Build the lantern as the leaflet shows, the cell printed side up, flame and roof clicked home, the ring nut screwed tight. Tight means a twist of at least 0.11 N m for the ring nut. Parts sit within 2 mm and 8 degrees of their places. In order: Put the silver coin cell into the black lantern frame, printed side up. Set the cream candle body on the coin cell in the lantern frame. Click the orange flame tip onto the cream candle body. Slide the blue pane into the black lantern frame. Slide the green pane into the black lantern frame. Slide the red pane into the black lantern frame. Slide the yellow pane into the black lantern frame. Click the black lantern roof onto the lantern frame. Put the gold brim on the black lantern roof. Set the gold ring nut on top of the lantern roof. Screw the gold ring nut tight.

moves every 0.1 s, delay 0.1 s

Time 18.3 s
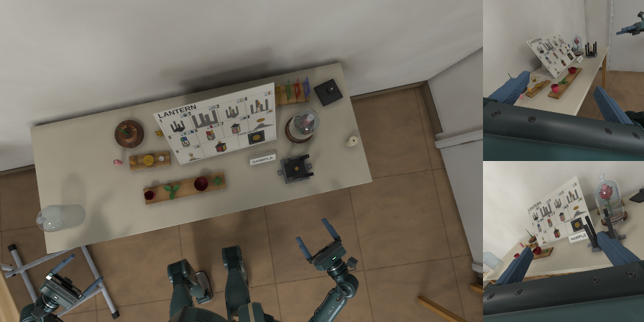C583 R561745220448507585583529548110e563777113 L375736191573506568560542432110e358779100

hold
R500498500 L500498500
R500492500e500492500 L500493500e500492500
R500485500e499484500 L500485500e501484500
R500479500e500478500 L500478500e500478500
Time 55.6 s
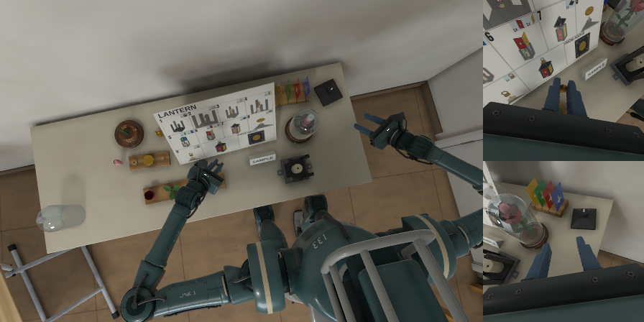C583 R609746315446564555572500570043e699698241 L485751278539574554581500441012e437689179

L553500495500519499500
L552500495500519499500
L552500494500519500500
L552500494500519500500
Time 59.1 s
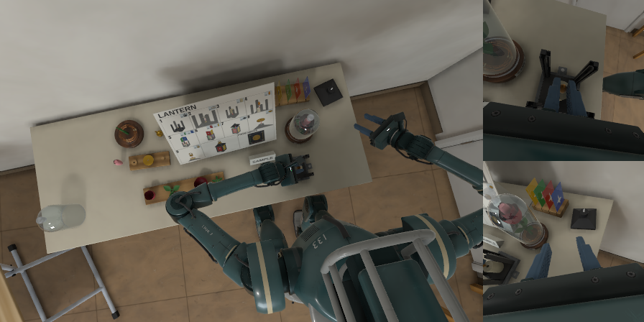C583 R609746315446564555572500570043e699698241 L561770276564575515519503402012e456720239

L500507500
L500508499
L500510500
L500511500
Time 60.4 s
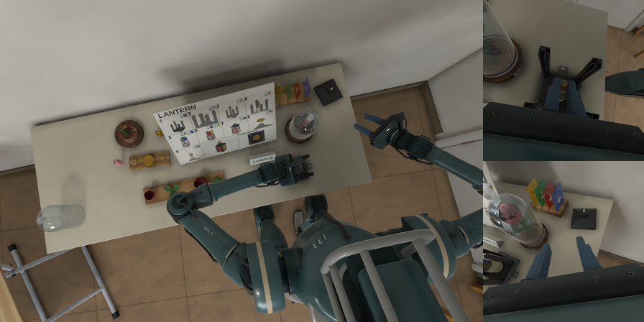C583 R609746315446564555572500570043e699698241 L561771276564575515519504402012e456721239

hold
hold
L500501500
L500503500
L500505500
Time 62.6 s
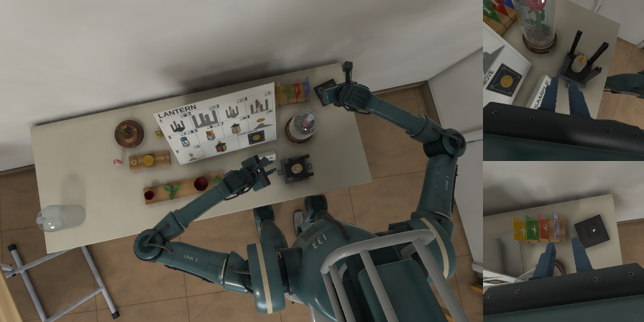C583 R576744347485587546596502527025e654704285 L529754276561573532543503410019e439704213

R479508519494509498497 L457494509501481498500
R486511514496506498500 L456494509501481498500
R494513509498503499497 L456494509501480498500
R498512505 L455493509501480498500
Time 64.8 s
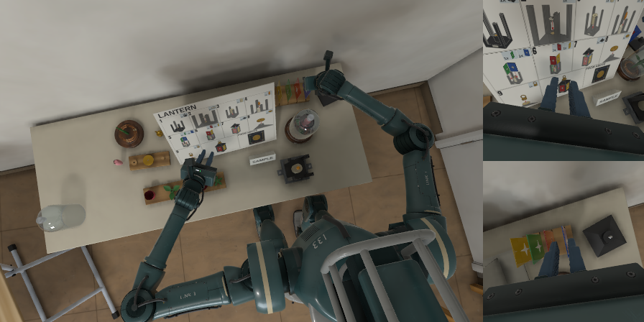C583 R568756357494591541599500515016e632707290 L473746287521564574596500473019e438688178

R500517506
R499513504
R499510503
R500505502
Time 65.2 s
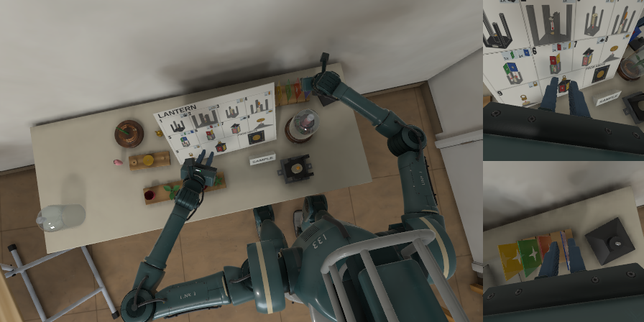C583 R568763360494591541599500516016e630710289 L473746287521564574596500473019e438688178

hold
hold
R500500500500500500493
hold
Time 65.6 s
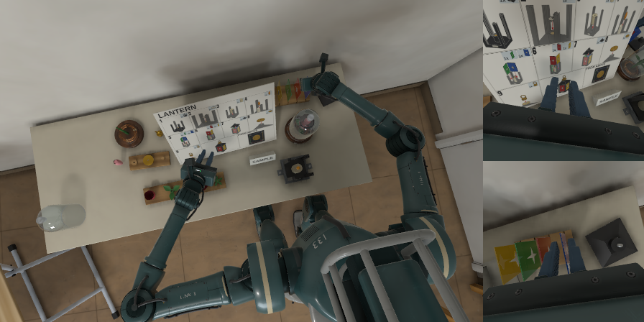C583 R568765360493591541599500516016e629711289 L473746287521564574596500473019e438688178

R500500500500500500495
R500500500500500500497
R500500500500500500497
hold
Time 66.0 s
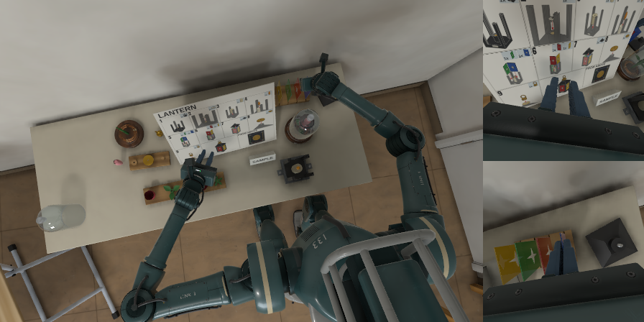C583 R568765360493591541599500516002e629711289 L473746287521564574596500473019e438688178

R500498500
R500494500500500500497
R500488500
R500484500
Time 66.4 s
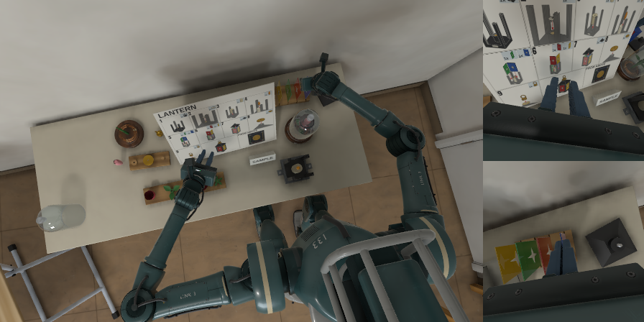C583 R568764360494591541599500516001e629710289 L473746288521564574596500473019e438688178

R500485500
R500489500
R500494500
R500497500
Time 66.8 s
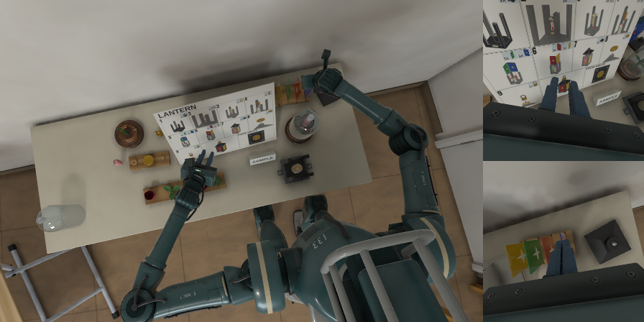C583 R568759360494591541599500516001e630708290 L473746287521564574596500473019e438688178

hold
hold
hold
R502494496500497500500
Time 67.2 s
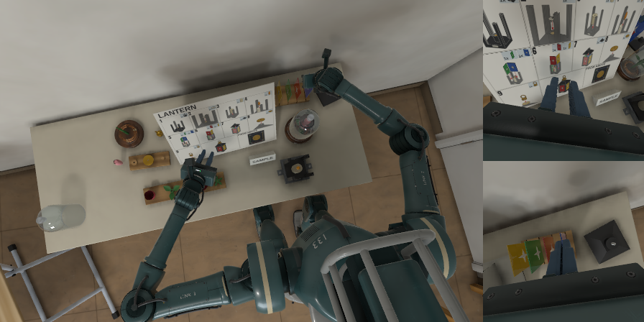C583 R568758360494591541599500516001e630707290 L473746287521564574596500473019e438688178

R504486490500494500500
R507473481500490500500 L500500500
R510464474500486500500
R512458470500483500500e537481496
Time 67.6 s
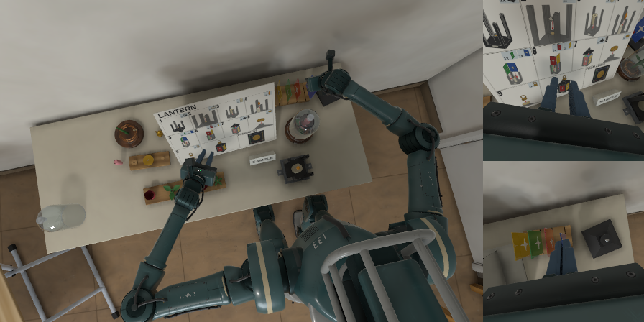C583 R569752356490591541597500524001e636705290 L473746288521564574596500473019e438688178

R512457468500481501500
R512457467499481501500
R513456467499482500500
R512456467500482500500
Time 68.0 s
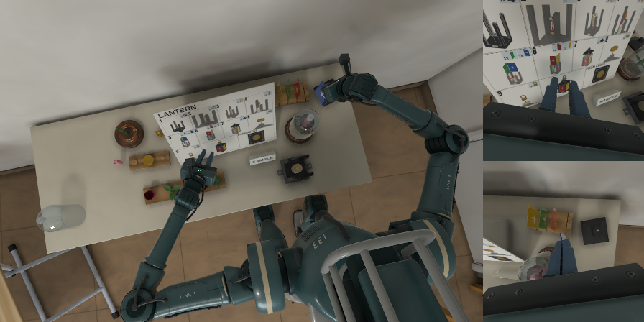C583 R575732341479591536586500551001e652698287 L473746288521564574596500473019e438688178

R511457467500481500500
R509461466499481500500
R506467466499481500500
R500476466499480500500
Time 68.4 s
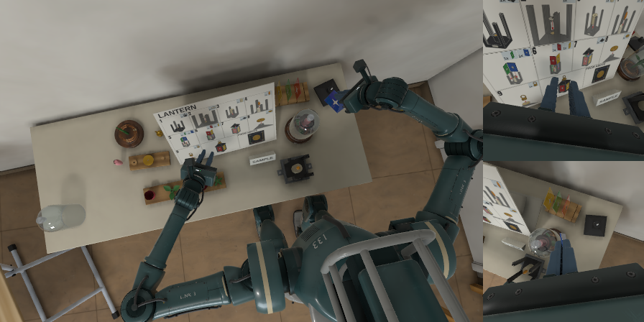C583 R580715327471591530570499572001e661692283 L473746288521564574596500473019e438688178

R495484467499480500500
R490492468499480500500
R486500469500481500500
R482507469500481500500
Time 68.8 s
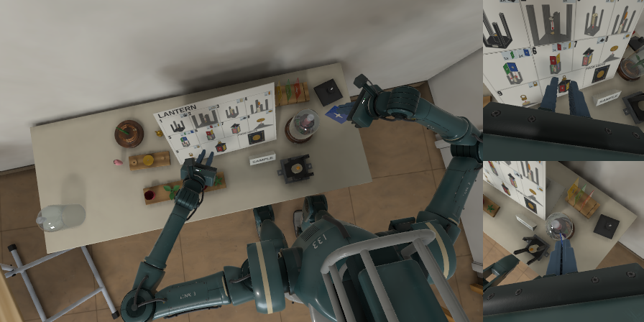C583 R577710313464591520546499589001e664690282 L473746288521564574596500473019e438688178

R478512470499481500500
R476517471499481501500
R475520470500481501500
R475521470500481500500
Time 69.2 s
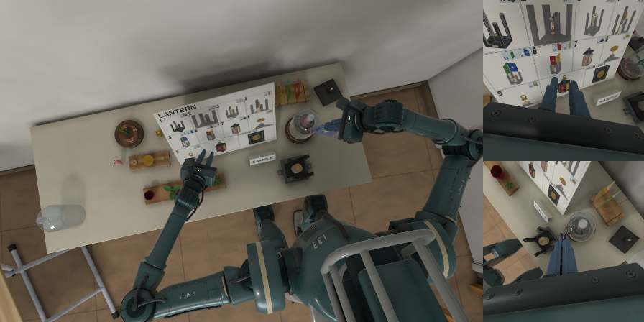C583 R568716300460591508520500598001e661693284 L472746288521564574596500473019e438688178

R474520471500481500500
R475520472499482500500
R478519474500483500500
R483520480500487500500e485507504
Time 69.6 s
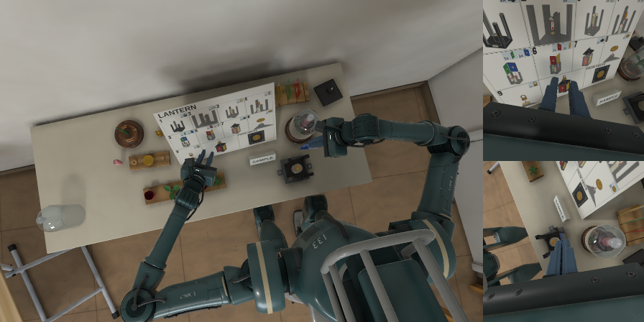C583 R558725288459591497493500600001e653698287 L472746288521564574596500473019e438688178

R488520486500491500500
R494517493500495500500
R498513497
R500508500
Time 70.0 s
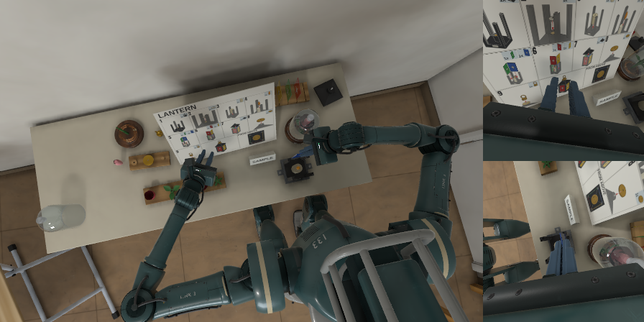C583 R553732283460592493481500598001e648702288 L472746288521564574596500473019e438688178

hold
hold
hold
R500503499501499500500
R501506498501498500500
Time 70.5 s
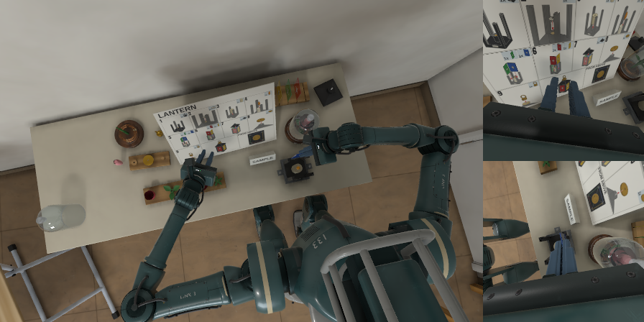C583 R553734283460591493481500598001e648703288 L473746288521564574596500473019e438688178

R501509498
R500510499
R500510500501500500500
R500509501
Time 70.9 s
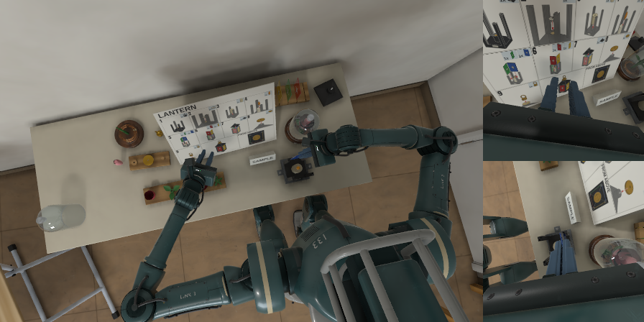C583 R553737282460592493479499598001e649705287 L473746288521564574596500473019e438688178

R500507500
R500506500
hold
hold
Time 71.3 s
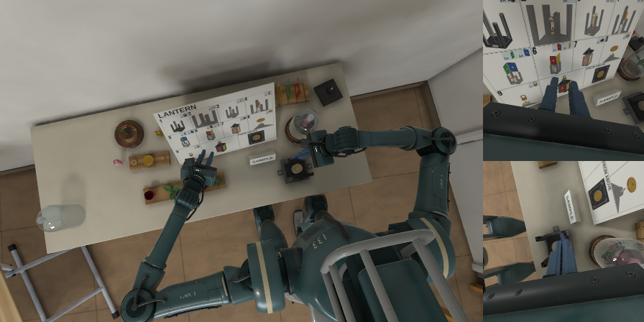C583 R553740282460592493479498598001e649706287 L473746288521564574596500473019e438688178

hold
R500507500
R500515500
R500524500
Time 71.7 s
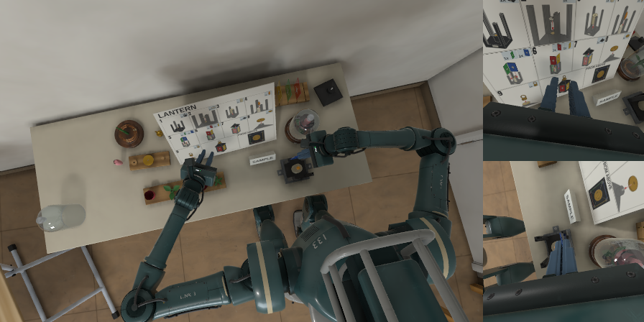C583 R553742282460592493479498598001e649707287 L473746288521564574596500473019e438688178

R500531500
R501534500
R501533500
R500526500
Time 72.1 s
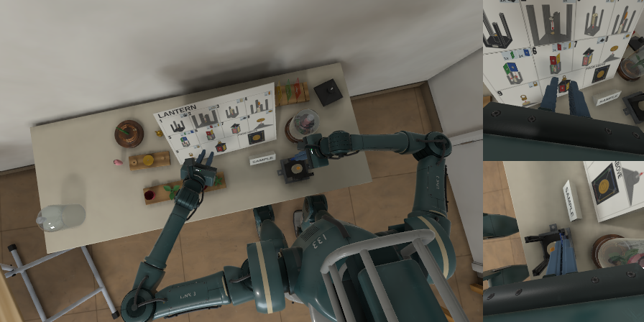C583 R553755282460591493479498598001e650713285 L473746288521564574596500473019e438688178

R500520500
R500513500
R501510500
hold
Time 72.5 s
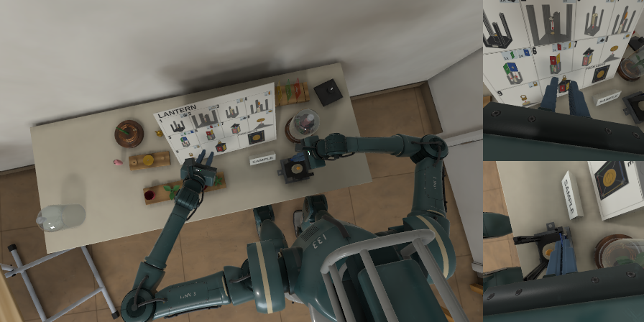C583 R553762282460591493479498598001e651717283 L473746288521564574596500473019e438688178

hold
R500502499500500500512
hold
hold
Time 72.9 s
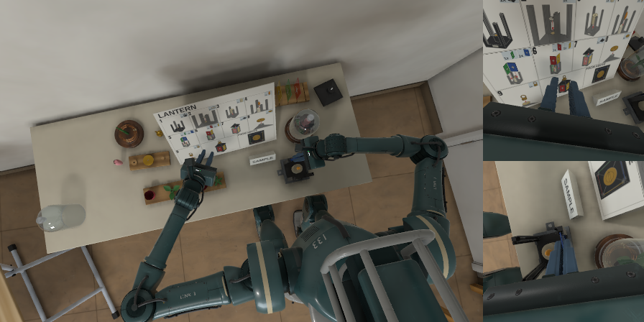C583 R553764282460591493479498598007e651718283 L472746288521564574596500473019e438688178

hold
R500498500
R500491500
R500483501500501500504
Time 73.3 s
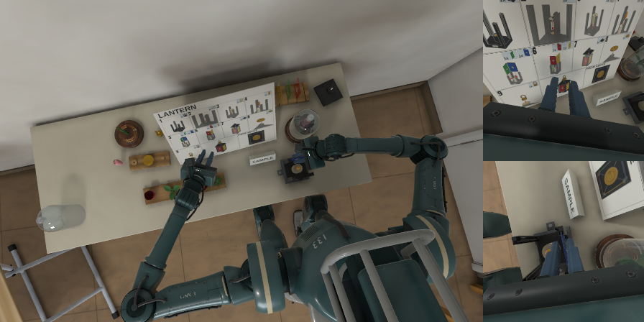C583 R553763282460591493479498598013e651718283 L473746288521564574596500473019e438688178

R499473503500502500500
R499466507500504500500
R498459514499509500500
R498456522499514500500
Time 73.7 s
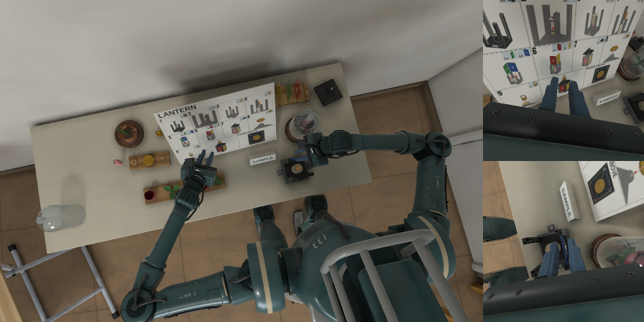C583 R553751284460591495483498599017e650713285 L473746288521564574596500473019e438688178

R497459526500517500500
R497466528500518500500
R498475528499519500500
R498483529500519500500
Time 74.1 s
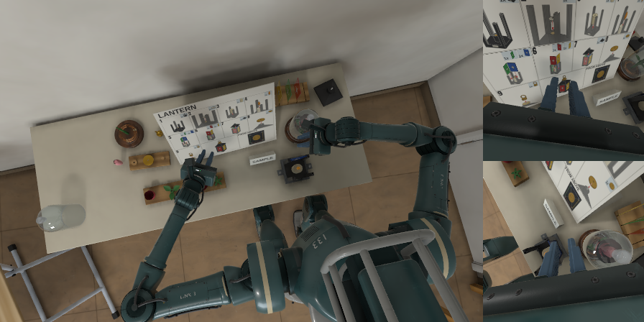C583 R552735295459591505509499600017e648704287 L472746288521564574596500473019e438688178

R498489529500519499500
R498492529500519499500
R498494529500519500500
R499496528500519500500
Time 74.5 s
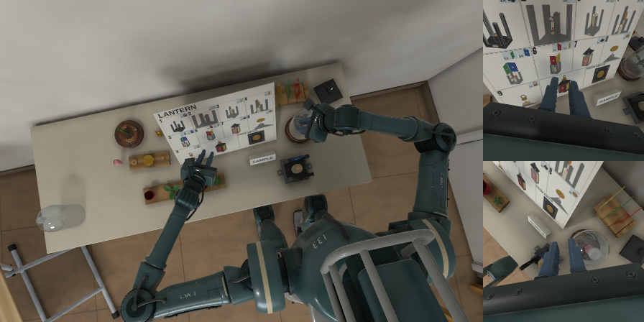C583 R551730306462592514533499594017e645700289 L472746288521564574596500473019e438688178

R499498529500519500500
R498500529500519500500
R498501528500519500500
R499502528500519500500
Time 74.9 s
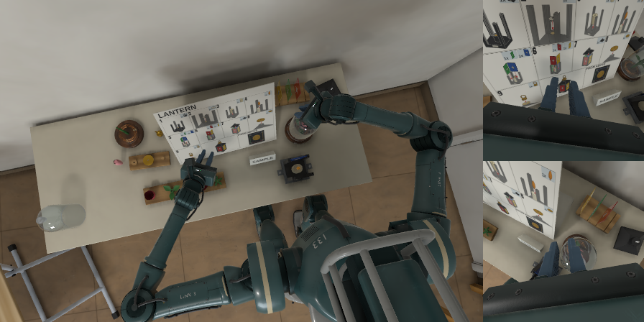C583 R551729320468591525561500579017e641698290 L473746288521564574596500473019e438688178

R500503528500519500500
R499504528500519500500
R499506528500520499500
R499508528500519499500
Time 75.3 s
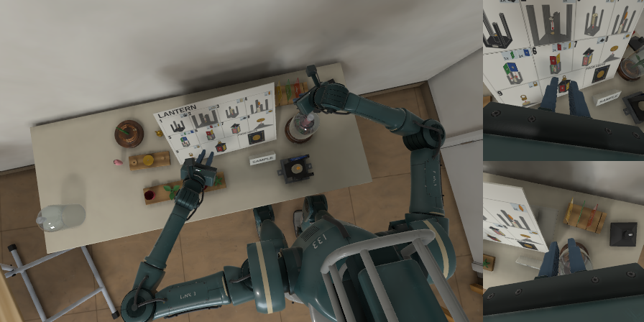C583 R550731332476591532581500559017e635697291 L473746288521564574596500473019e438688178

R500511528501519500500
R500515527501519500500
R500522526500519500500
R499527525500517500500
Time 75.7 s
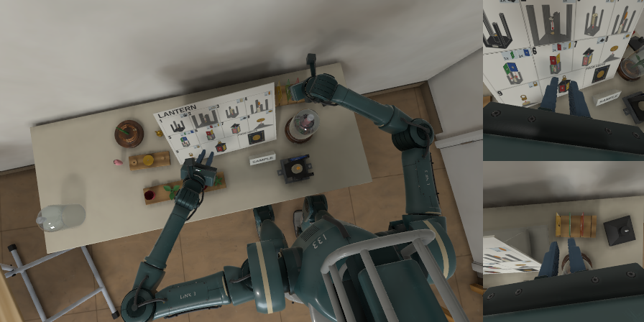C583 R550735342485591538593500537017e627697291 L473746288521564574596500473019e438688178

R499529521500514500500
R499527515501510500500
R500522509501505500500
R500516504
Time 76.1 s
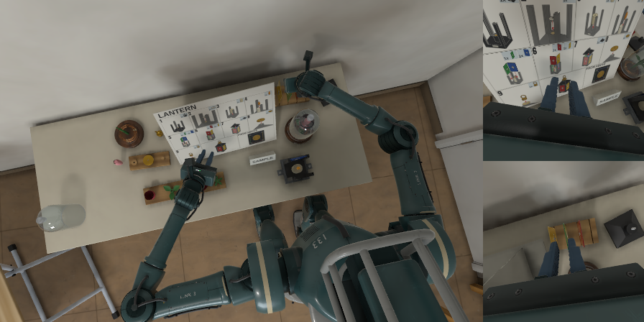C583 R549747352493591540599500516017e618701291 L472746288521564574596500473019e438688178

R500508502
hold
hold
hold
R500507502
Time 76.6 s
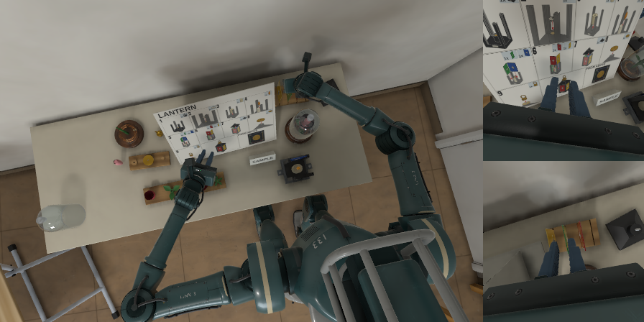C583 R549750353493591540599500516017e617703290 L473746288521564574596500473019e438688178

R500515505
R499523507500500499500
R499524508501500499500
R499522506
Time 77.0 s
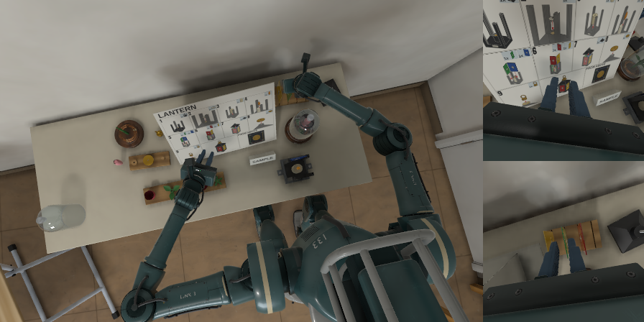C583 R549756355494591540599500516017e615705290 L473746288521564574596500473019e438688178

R499517505
R499513504
R500510503
R500506502
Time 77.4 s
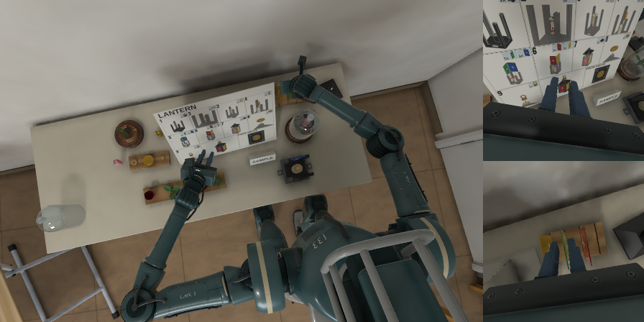C583 R549763357494591541599499516017e612709288 L473746288521564574596500473019e438688178

hold
hold
R500500500500501500493
hold
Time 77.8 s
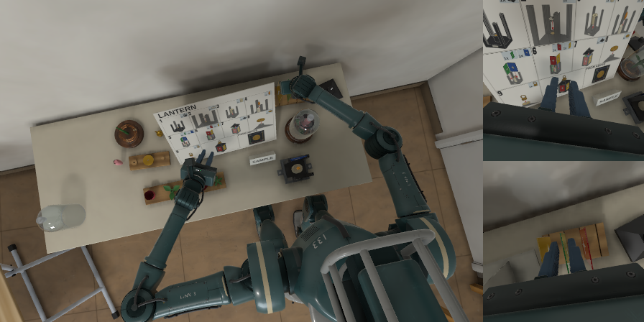C583 R549765357494591541599499516017e611709288 L473746288521564574596500473019e438688178

R500499500500500500496
R500499500500500500497
R500500500500500500497
hold
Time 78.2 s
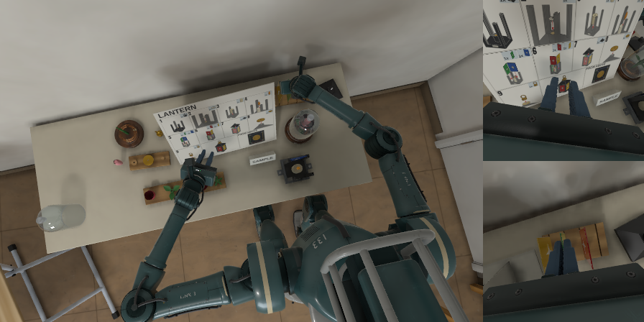C583 R549765357494591541599499516003e611709288 L473746288521564574596500473019e438688178

R500500500
R500496500
R500491500500500500497
R500486500
